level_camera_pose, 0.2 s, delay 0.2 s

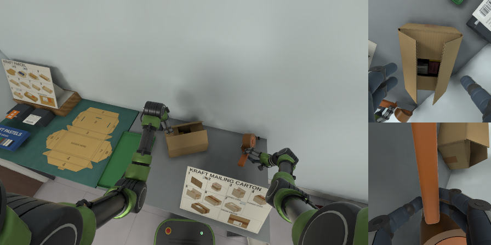R 393 932 431, -70 48 54, -33 -88 35, 15, tips 0 -16 144, 12 17 146, -12 17 147. L -90 749 537, 25 97 6, -21 0 98, 95, tips 0 56 146, 12 -56 147, -12 -56 147. Base. Camera 1009, 0 81 59, 100 0 0
R598733358430548554467412535015t500500500i500500500m500500500 L477687384525597506479500598095t500500500i500500500m500500500 B500500500

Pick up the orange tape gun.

R601717364436523573516411542001t500523489i500477490m500475488 L477687384525597506479500598096m500500499
